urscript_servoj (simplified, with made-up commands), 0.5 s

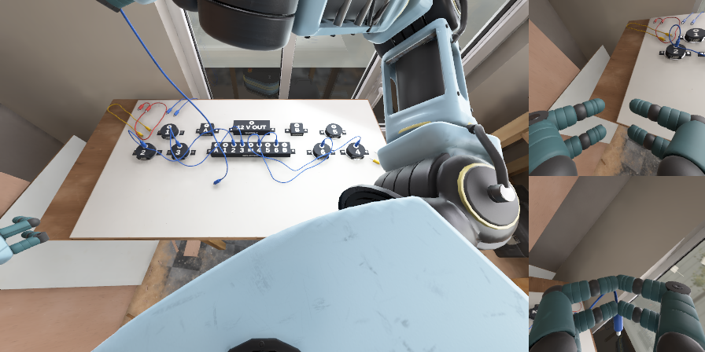R joints 106 41 -66 136 34 -79 123, 457 -25 550, 93 37 4, 24 -68 69, 0, tips 19 -5 106, 19 4 109, -19 6 109, -19 -5 109. L joints -27 44 33 135 46 -65 87, 460 395 182, 78 0 -62, -18 -95 -23, 26, tips 19 21 109, 19 -21 109, -19 -21 109, -19 21 109. Torso joints 694. Base. Head -30 61. Camera 108 -32 575, 41 -24 -88, -51 -86 0
right: servoj([1.8414, 0.7238, -1.1559, 2.3666, 0.5865, -1.3781, 2.1416])
right: rq_move(255)
right: set_thumb([0.019, -0.005, 0.106])
right: set_index([0.019, 0.004, 0.109])
right: set_middle([-0.019, 0.006, 0.109])
right: set_ring([-0.019, -0.005, 0.109])
left: servoj([-0.4728, 0.7672, 0.5771, 2.3609, 0.7981, -1.1317, 1.5110])
left: rq_move(196)
left: set_thumb([0.019, 0.021, 0.109])
left: set_index([0.019, -0.021, 0.109])
left: set_middle([-0.019, -0.021, 0.109])
left: set_ring([-0.019, 0.021, 0.109])
set_torso([0.694])
set_base([0.000, 0.000, 0.0000])
set_head([-0.5299, 1.0730])

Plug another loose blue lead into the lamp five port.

right: servoj([1.9336, 0.8557, -1.5441, 2.3978, 0.4510, -1.2995, 1.4464])
right: rq_move(254)
right: set_thumb([0.019, 0.005, 0.098])
right: set_index([0.019, -0.013, 0.091])
right: set_middle([-0.019, -0.011, 0.091])
right: set_ring([-0.019, 0.013, 0.091])
left: servoj([-0.4730, 0.7667, 0.5755, 2.3611, 0.7962, -1.1306, 1.5113])
left: rq_move(197)
set_base([0.000, 0.000, 0.0005])
set_head([-0.5286, 1.0728])
